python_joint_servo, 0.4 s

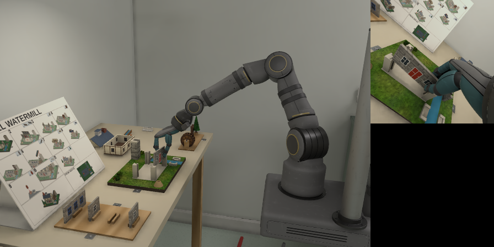R joints 58 31 54 107 -25 18 8, 548 -42 66, 2 16 -99, 100 0 2, 0, tips 12 32 105, 19 45 105, 5 45 105. Torso joints 506. Base. Camera 155 1111 566, 25 -92 -30, -97 -26 1
arm.servo_j([1.004, 0.538, 0.941, 1.872, -0.433, 0.318, 0.142])
arm.gripper.move(0.000)
arm.move_thumb(0.012, 0.032, 0.105)
arm.move_index(0.019, 0.045, 0.105)
arm.move_middle(0.005, 0.045, 0.105)
torso.move(0.506)
base.move(0.000, 0.000, 0.000)

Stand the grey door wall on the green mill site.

arm.servo_j([0.992, 0.538, 0.928, 1.878, -0.439, 0.305, 0.147])
arm.move_thumb(0.014, 0.045, 0.101)
arm.move_index(0.018, 0.039, 0.103)
arm.move_middle(0.005, 0.040, 0.102)
